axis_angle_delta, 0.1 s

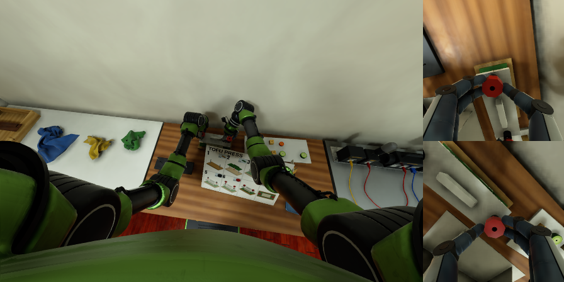R 579 -54 113, -1 0 -100, 69 -73 0, 30, tips 0 -24 146, 12 22 147, -12 23 147. L 597 113 111, -3 1 -100, 92 -40 -3, 24, tips 0 21 144, 12 -21 146, -12 -20 146. Base. Camera 99 6 956, 47 5 -88, 10 -99 0

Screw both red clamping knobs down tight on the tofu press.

right position: 0.0 0.0 0.0; rotation: -0.01 0.06 -1.00 1.0; gripper: 1.4; thumb: 0.0 0.1 0.0; index: 0.0 -0.1 0.0; middle: 0.0 -0.1 0.0
left position: 0.0 0.0 -0.2; rotation: -0.01 0.06 -1.00 1.0; gripper: 1.0; thumb: 0.0 -2.1 -0.9; index: 0.0 1.9 -0.7; middle: 0.0 1.8 -0.6
base: 0.0 0.0 0.0
